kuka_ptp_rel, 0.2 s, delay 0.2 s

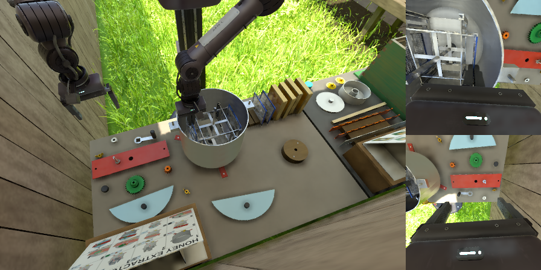R joints 119 59 -130 96 -74 13 111, 487 -367 430, 0 0 -100, 23 -97 0, 110. L joints 85 -6 -124 71 -55 5 1, 451 -67 244, 1 -4 -100, 17 -98 4, 2. Torso joints 918. Base. Camera 957 -88 945, -52 7 -85, 16 99 -1

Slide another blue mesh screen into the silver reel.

L: PTP_REL {A1 -1.68, A2 -0.74, A3 -0.89, A4 -2.30, A5 0.89, A6 -0.01, A7 -0.93}
L: GRIP(0.0)
